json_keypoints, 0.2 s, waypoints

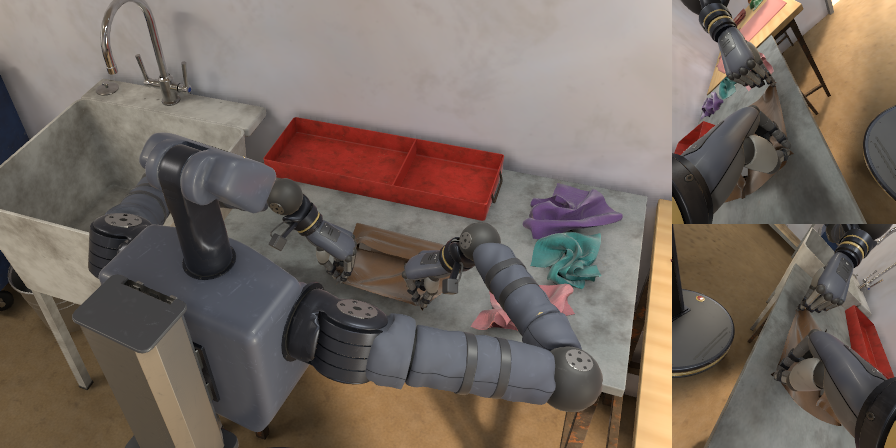R 394 -202 48, 0 0 -100, -4 100 0, 0, tips 16 41 125, 17 52 126, 7 43 65, -9 41 58, -21 40 53. L 374 -20 49, 0 0 -100, -21 98 0, 0, tips 9 -42 122, 17 -51 123, 6 -45 63, -11 -43 56, -22 -42 51. Base. Camera -472 -558 1141, 62 39 -68, 48 -87 -6
{"right": {"points": [393.7, -201.9, 167.9, 394.0, -212.4, 47.9, 393.2, -192.4, 47.8], "thumb": [15.9, 40.6, 125.3], "index": [16.5, 52.2, 125.8], "middle": [6.7, 43.4, 64.7], "ring": [-9.5, 41.0, 57.6], "little": [-21.3, 40.3, 52.6]}, "left": {"points": [374.5, -20.7, 169.3, 372.1, -10.6, 49.3, 376.4, -30.1, 49.2], "thumb": [9.1, -41.9, 121.5], "index": [17.0, -50.8, 122.9], "middle": [6.3, -44.9, 62.6], "ring": [-10.5, -43.1, 55.7], "little": [-22.0, -41.7, 51.0]}, "base": [0.0, 0.0, 0.000]}

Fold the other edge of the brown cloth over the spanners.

{"right": {"points": [399.1, -202.5, 180.6, 399.4, -213.3, 60.6, 398.5, -193.0, 60.5], "thumb": [19.8, 77.0, 105.6], "index": [24.0, 17.3, 105.5], "middle": [6.7, 44.4, 63.2], "ring": [-10.0, 41.6, 56.4], "little": [-21.0, 40.7, 51.9]}, "left": {"points": [379.5, -18.3, 181.8, 377.1, -8.2, 61.8, 381.2, -27.7, 61.7], "thumb": [18.9, -68.4, 108.6], "index": [21.9, -27.2, 109.6], "middle": [6.2, -44.7, 63.3], "ring": [-10.3, -42.8, 55.8], "little": [-21.6, -41.7, 50.9]}, "base": [-0.1, 0.0, 0.000]}
